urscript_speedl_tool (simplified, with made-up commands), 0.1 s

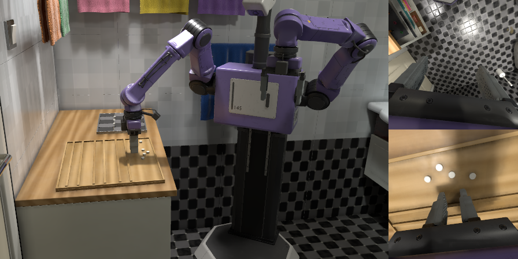R -218 558 1378, 0 100 0, 23 0 -97, 27. L 267 279 1121, 0 100 0, 92 0 -39, 94. Base. Camera 597, 1 33 95, 100 -3 0

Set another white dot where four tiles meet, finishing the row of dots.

right: speedl(in_tool([0.066, 0.098, -0.001, 0.00, 0.00, 0.00]), a=5)
right: rq_move(182)
left: speedl(in_tool([0.000, 0.000, 0.000, 0.00, 0.00, 0.00]), a=5)
left: rq_move(0)
set_base([0.000, 0.000, 0.00])
